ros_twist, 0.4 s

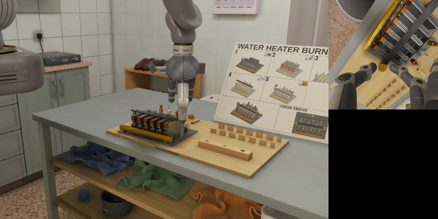R 554 -87 97, 0 0 -100, 59 81 0, 32, tips 0 -28 176, 30 122 159, 0 27 178, -30 125 157. Base. Camera -45 -833 389, 56 78 -28, 81 -58 1

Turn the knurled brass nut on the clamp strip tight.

twist: {linear: {x: -0.001, y: 0.001, z: 0.000}, angular: {x: -0.01, y: 0.01, z: 1.69}}
gripper: {position: 0.020}
thumb: {thumb_x: 0.000, thumb_y: 0.013, thumb_z: 0.000}
index: {index_x: 0.000, index_y: 0.000, index_z: 0.000}
middle: {middle_x: 0.000, middle_y: -0.015, middle_z: -0.001}
ring: {ring_x: 0.000, ring_y: 0.000, ring_z: 0.000}
cmd_vel: {linear: {x: 0.000, y: 0.000}, angular: {z: 0.000}}
